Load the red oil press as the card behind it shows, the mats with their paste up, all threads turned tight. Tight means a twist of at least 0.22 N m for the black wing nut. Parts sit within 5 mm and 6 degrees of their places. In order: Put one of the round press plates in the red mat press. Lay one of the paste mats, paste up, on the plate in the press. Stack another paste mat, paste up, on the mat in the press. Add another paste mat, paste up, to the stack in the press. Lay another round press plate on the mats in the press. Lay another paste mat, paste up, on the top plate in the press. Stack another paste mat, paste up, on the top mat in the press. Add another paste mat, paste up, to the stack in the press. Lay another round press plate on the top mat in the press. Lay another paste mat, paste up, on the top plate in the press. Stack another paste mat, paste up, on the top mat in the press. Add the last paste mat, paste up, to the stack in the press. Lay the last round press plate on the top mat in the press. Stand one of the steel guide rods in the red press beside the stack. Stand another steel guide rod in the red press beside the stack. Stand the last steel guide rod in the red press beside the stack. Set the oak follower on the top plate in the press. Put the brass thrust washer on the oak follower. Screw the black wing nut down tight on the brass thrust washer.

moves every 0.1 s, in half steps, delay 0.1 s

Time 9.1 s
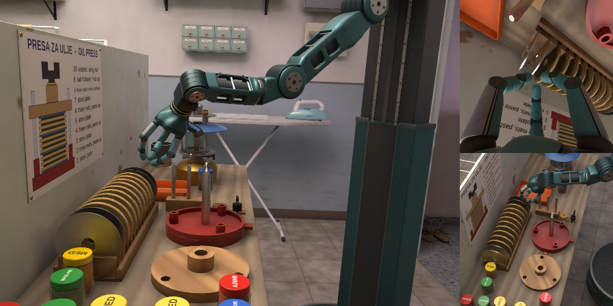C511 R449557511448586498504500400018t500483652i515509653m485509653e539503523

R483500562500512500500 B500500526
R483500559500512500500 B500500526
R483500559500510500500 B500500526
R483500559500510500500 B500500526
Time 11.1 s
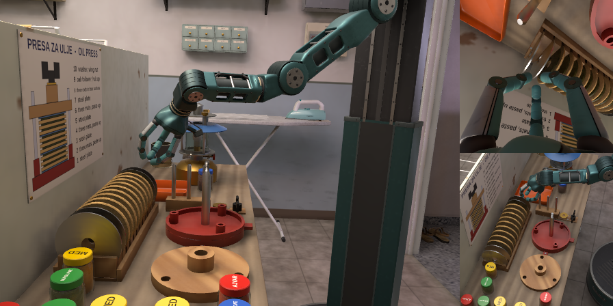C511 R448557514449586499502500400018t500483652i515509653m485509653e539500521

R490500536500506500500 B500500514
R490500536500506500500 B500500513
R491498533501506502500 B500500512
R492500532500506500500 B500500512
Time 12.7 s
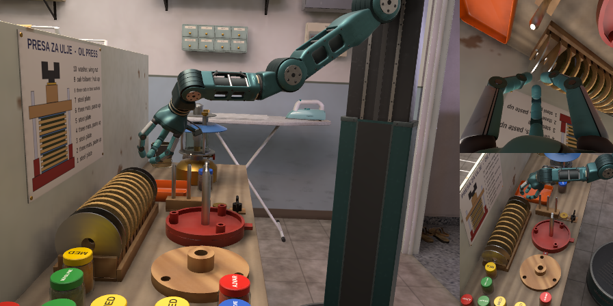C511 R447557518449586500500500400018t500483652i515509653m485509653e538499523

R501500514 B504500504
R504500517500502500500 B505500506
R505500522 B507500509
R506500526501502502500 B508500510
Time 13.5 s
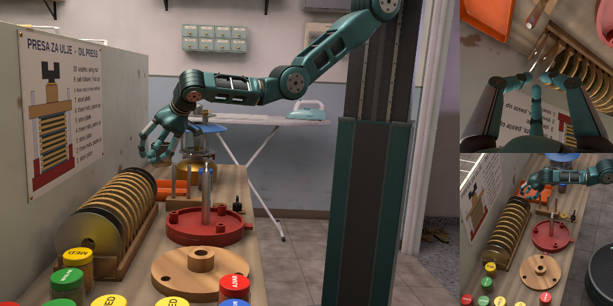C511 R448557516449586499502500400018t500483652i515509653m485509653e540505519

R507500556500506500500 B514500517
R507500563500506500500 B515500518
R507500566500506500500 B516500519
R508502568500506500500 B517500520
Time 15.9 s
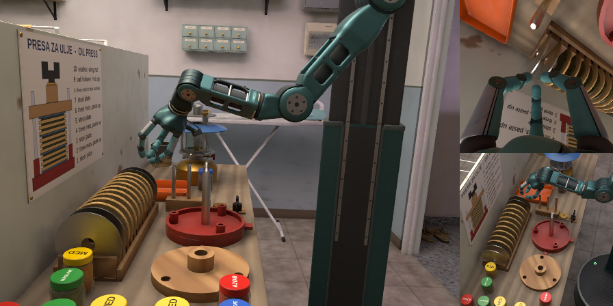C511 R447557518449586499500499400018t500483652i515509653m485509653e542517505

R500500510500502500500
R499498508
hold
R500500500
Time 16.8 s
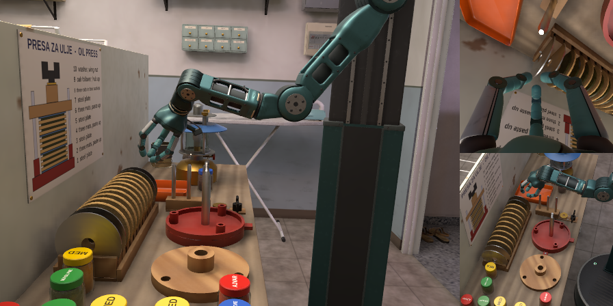C511 R447557521449586500499499400018t500483652i515509653m485509653e542516505

R500526500e500528500
R500528500e500532500
R500514500
R500504500
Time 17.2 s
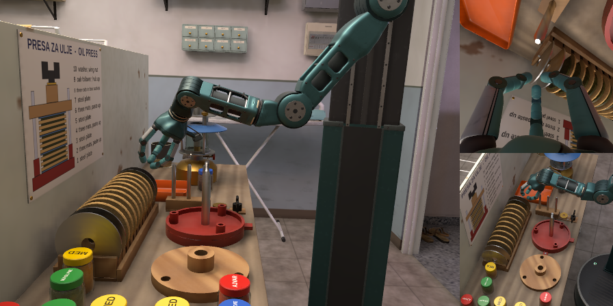C511 R447562521449586500499499400018t500483652i515509653m485509653e542522505

hold
hold
hold
R500512490
R498524481t500503500i497498500m503498500
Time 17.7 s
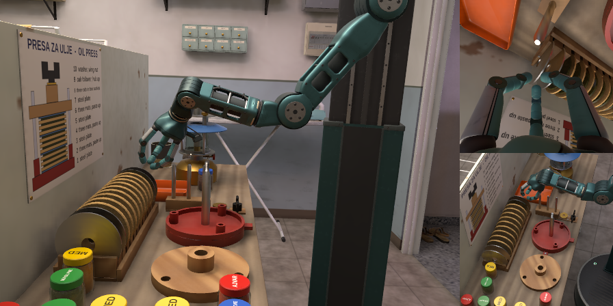C511 R447562521448586500499499400018t500483652i515509653m485509653e542521505

R492532483t500505500i495497500m505497500
R484534493
R479534499t500505500i495497500m505497500
R480532501t500505500i495497500m505497500
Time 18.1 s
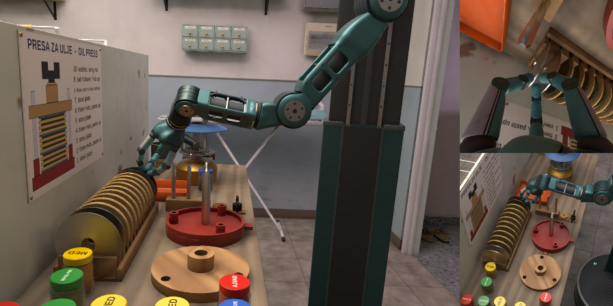C511 R445569518449586500499500400008t500487652i511506653m489506653e539519504

R488520502t500499500i495497500m505497500
Rt500499499i499500499m506497499
Rt500514493i485491490m515491490
Rt500526484i472484475m528484475
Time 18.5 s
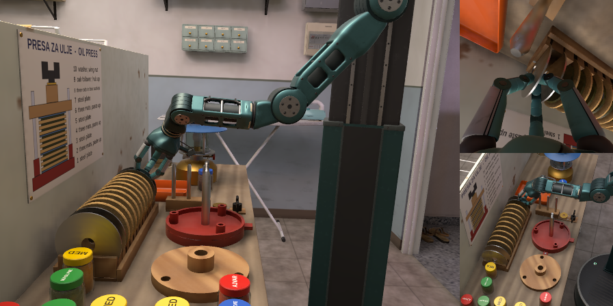C511 R442572518449586500499499400004t500486653i508504653m493504653e538518504

Rt500534477i463479463m536479462
Rt500532477i465480464m535480463
Rt500531478
Ri467481467m533481465
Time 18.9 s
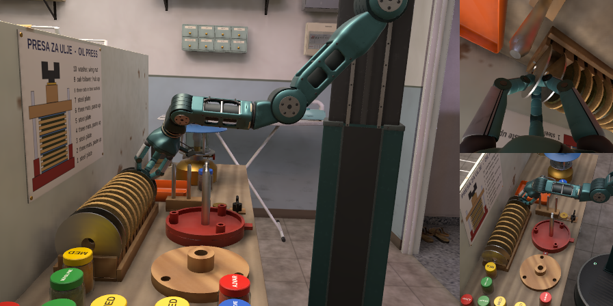C511 R443573518449586500499499400000t500489652i504502650m496502651e538518504

Ri467481466
hold
hold
R498498501
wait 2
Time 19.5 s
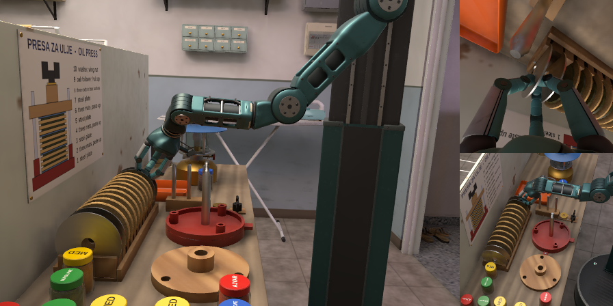C511 R442572518449586500499499400000t500490652i504503650m496503651e538518504

hold
R502476499i467481467
R502452499
R499430498498502504500i467481466
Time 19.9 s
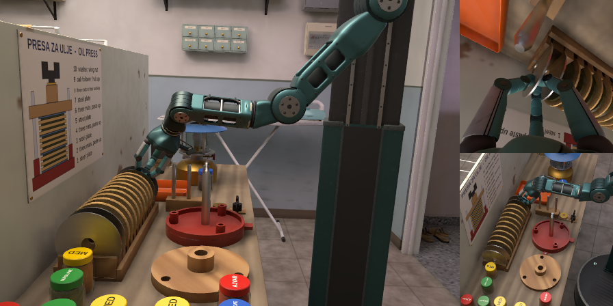C511 R442568518449586500499499400000t500490652i504503650m496503651e538518504

R503424500495506507500
R508420501488514510500
R514424502481520515500
R524432498477524519500
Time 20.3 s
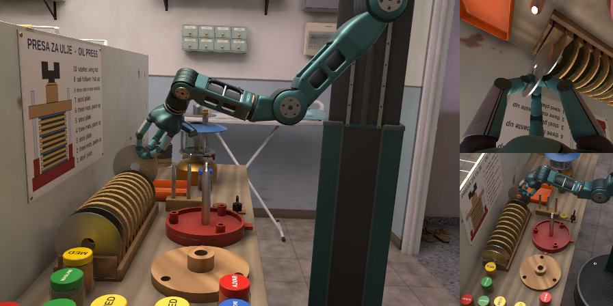C511 R444553518443582498491491401000t500490652i504502650m496503651e539519505

R536438497475526520500
R547446491475526520500
R550452488475524520500
R553462483474524518500
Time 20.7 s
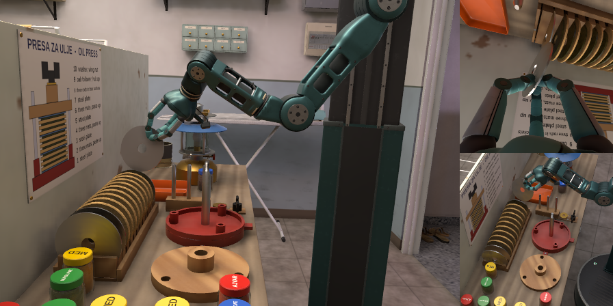C511 R452541516432573496476472407000t500490652i504502650m496503651e546524505

R554470477474524518500
R556478473475524517500
R554482472475524517500
R553488470474524518500
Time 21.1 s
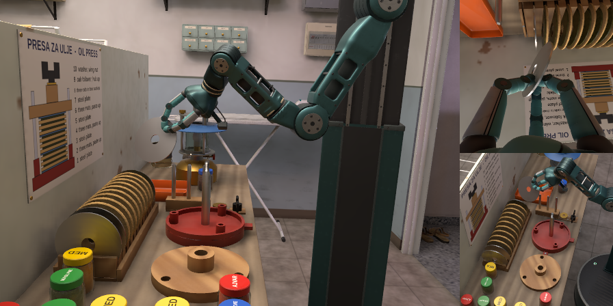C511 R463536512422563496465452419000t500490652i504502650m496503651e555529504

R553492467472524520500
R552498466474522518500
R549500466474522518500
R548504467473522517500
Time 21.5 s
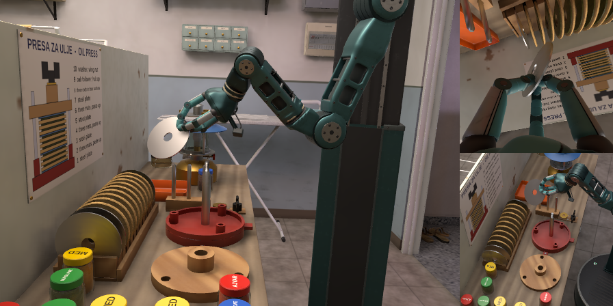C511 R473535505414552499461434437000t500490652i504502650m496503651e567534503

R548508467471522518500
R547510465472522520500
R545512467472522520500
R543514468472522520500
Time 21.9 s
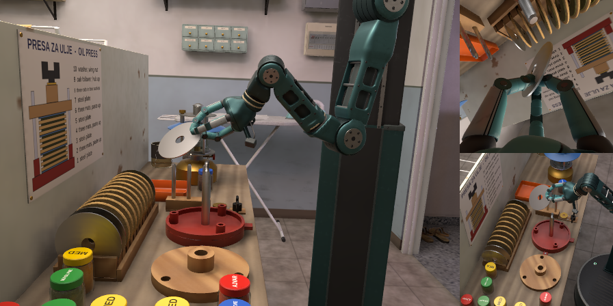C511 R482537498409540504462418458000t500490652i504502650m496503651e580537503

R542516469474522518500
R542518469474522518500i468481467
R540518470471520518500
R542518472469520519500
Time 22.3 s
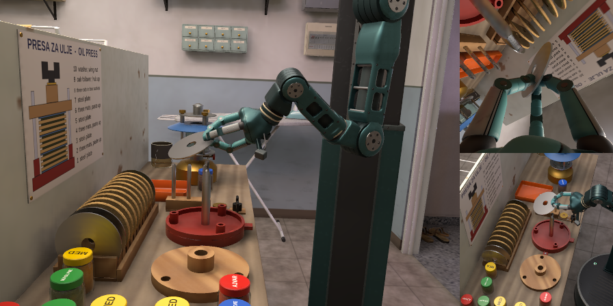C511 R491540492405530512468407480000t500490652i504502650m496503651e592538507

R540518473471520518500
R535518477474518518500
R529516482478514515500
R518510491486508508500
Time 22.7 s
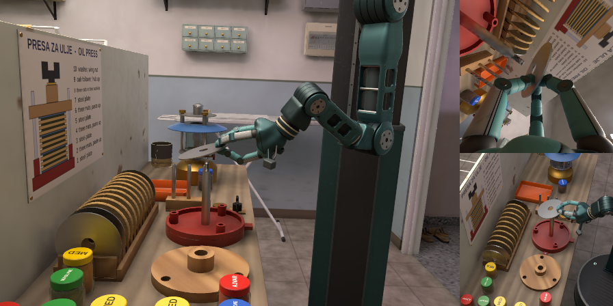C511 R498544487404522520478402502000t500490652i504502650m496503651e599538512

R507502497
hold
hold
R500518500
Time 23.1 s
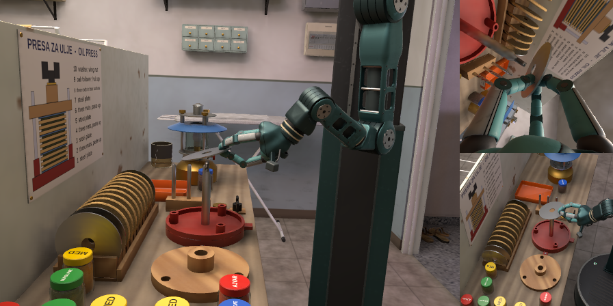C511 R499544486404521520479402504000t500490652i504502650m496503651e600537513

R503538500499500498500
R503554500498500494500
R500558500498500491500
R498570501498500488500
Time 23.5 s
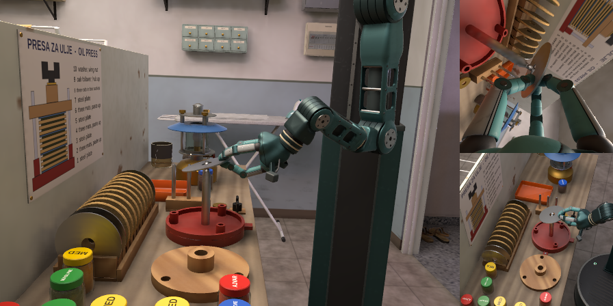C511 R499554486405525520475403506000t500490652i504502650m496503651e601537514

R498580501498500488500
R498586501498500488500
R497584500497500490500
R500572500498500491500
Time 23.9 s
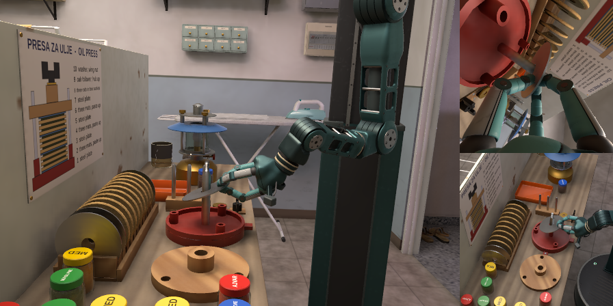C511 R499572486408533520468406507000t500490652i504502650m496503651e601537513

R498558501499500493500t500524485i473485477m527484476
R498542501497500490500t500509496i490494494m510494494
R498530501496500485500t500499500i501500500m499500500
R497518500495500478500t500499500
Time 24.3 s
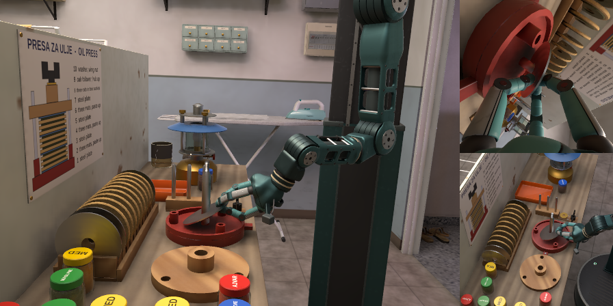C511 R499582487411540520461409509000t500488653i505503651m494503652e599538511

R496510501494500474500t500499499i501501499m499501499
R496504501495500481500t500499499i501501499m499500499
Rt500496499i505503500m495503499
Rt500492499i508505501m492505500
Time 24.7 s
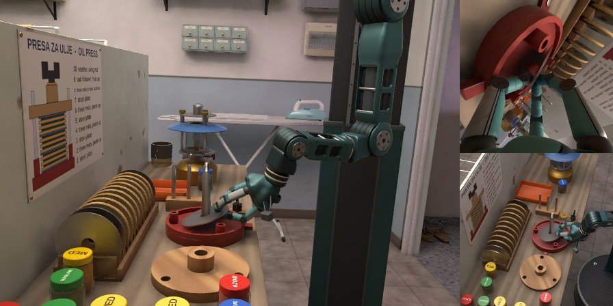C511 R498584487416552518449414511007t500483653i508505651m492505651e596538509

Rt500493499i508505501
Rt500495499i506504501m494504501
R502502499498500491500
R502508499495500478500i502501501
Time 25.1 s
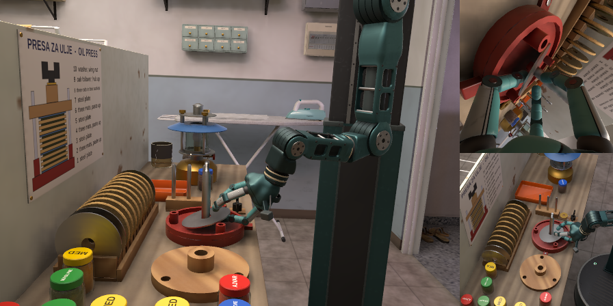C511 R498584487419555518446417512025t500475652i516509652m484509652e595538509

R510510497494500474500t500501500
R525506496495500478500t500500499
R538494493496500485500t500503499i495497498m505497498
R541482493495504494500t500514494i482489489m518490490
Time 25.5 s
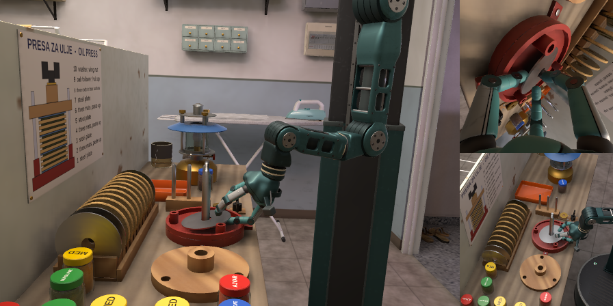C511 R503585486427566516435425514026t500474652i516509652m484509652e593538508

R528472490487510500500t500526487i469482477m530483478
R510472487478518505500t500524488i473484479m527484479
R487474477473524504500t500515492i479488484m521488483
R469476468470526504500t500490507i512507506m489506506
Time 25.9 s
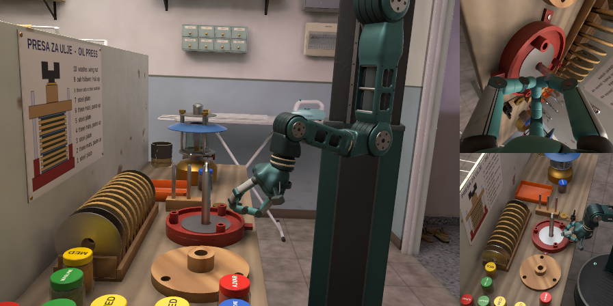C511 R506580483428567515439427532000t500492645i505503646m494503646e595538508

R453476458468524505500t500488507i508505505m492504505
R445478454468524505500i512507506m489507506
R439478449467524503500t500496503i507504503m493504503
R433478446467524503500
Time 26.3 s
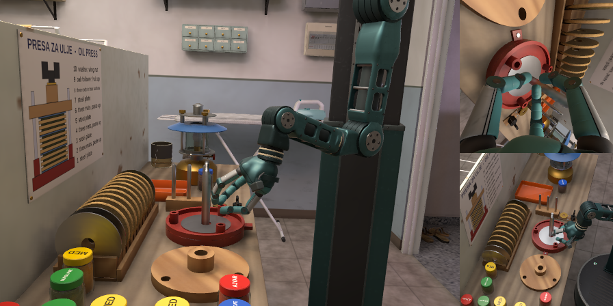C511 R493574472428569512450438560021t500481652i516509652m484509652e586538504

R429478444467522503500
R427478443467522503500
R424478443467522503500
R425478445468524502500
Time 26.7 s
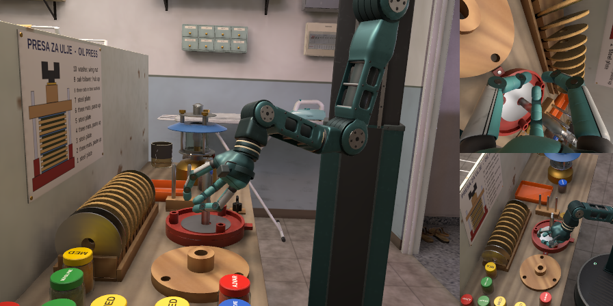C511 R480571461429569509462451578021t500482653i517510652m483510652e573535498

R428478445468524502500i499499500m501499500
R429480447467522503500
R432482450467522503500
R433484454468522502500
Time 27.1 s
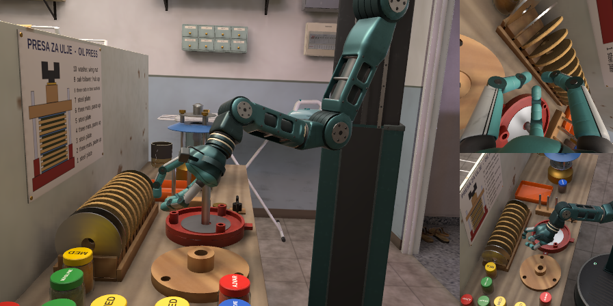C511 R465567450429570505477470593020t500481653i516509652m484509652e561530492

R440490461468522502500
R447498468467524501500
R458506480470524501500
R467512491474522500500
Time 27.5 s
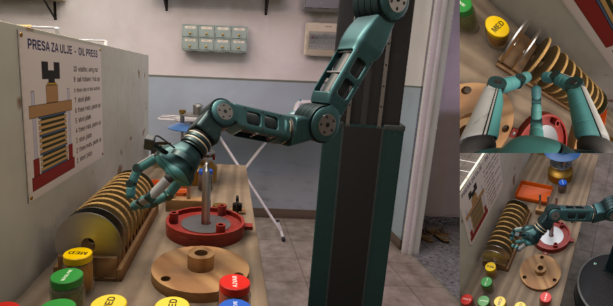C511 R453566443429570502494492599020t500481653i516509652m484509652e553526488

R480512498482514499500
R493506501490506500500
hold
hold
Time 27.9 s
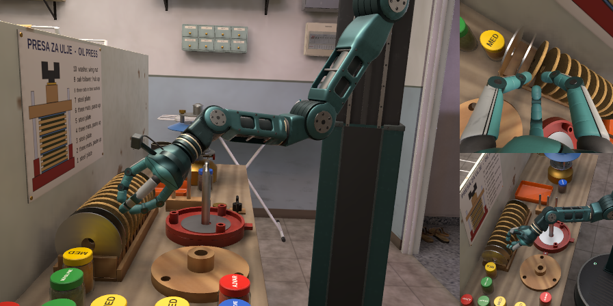C511 R451567443429571500501500600020t500481653i516509652m484509652e552525488

hold
hold
R500502500
R502502499
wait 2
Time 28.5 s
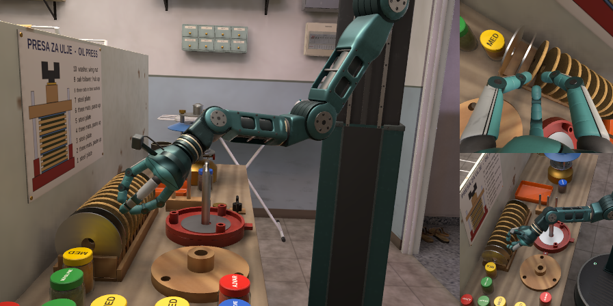C511 R451568443429571500501500600020t500481653i516509652m484509652e552525488

R497502500
R490510500
R480520501t500503500i498499500m502499500
R474526500t500506500i496498500m504498500
R474524500
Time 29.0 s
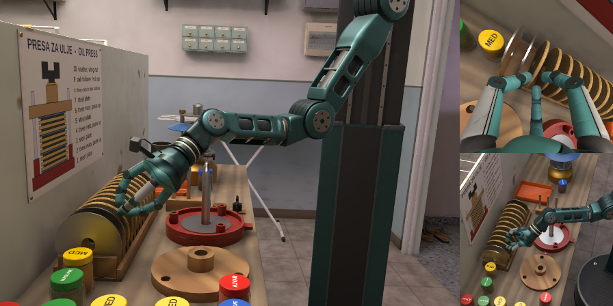C511 R448571443429571500501500600016t500484653i515508652m486508653e549523487

R484514500t500501500i496498500m504497500
Ri498499500m499500500
Rt500508496i493496496m507496496
Rt500515493i487493492m513492492
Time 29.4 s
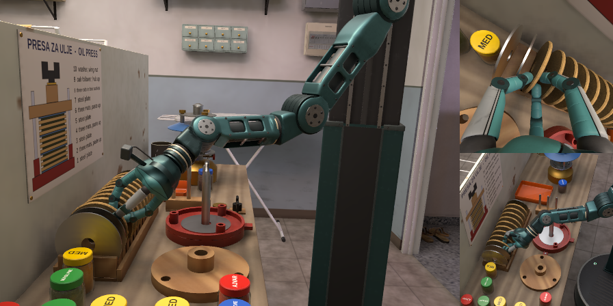C511 R446573443429570500501500600013t500484653i512507653m488507652e546522487

Rt500519490i483490488m518489488
R500500500t500518491i485491490m516491490
Ri488492492m513492492
R500486500i489493493m511492493
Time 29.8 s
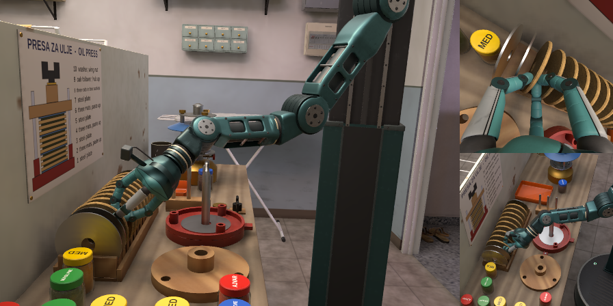C511 R446573443429571500500500600006t500485653i508505650m492505650e546522487

R500464500i490492493m511492493
R500440500503498500500i490492494m511492493
R500426500506498501500i490492494m510492493
R509420495514494502500i491492494m510491493
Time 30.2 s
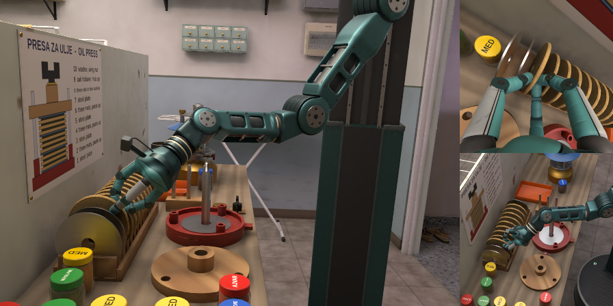C511 R446565443429571500499499600005t500485653i508505650m492504650e547522487

R523418487526490500500i491491493m509491493
R542422482534486501500t500519490i491491493m509491493
R557430482537488501500i492491493m509491493
R569444493537488501500i492491493m508490493
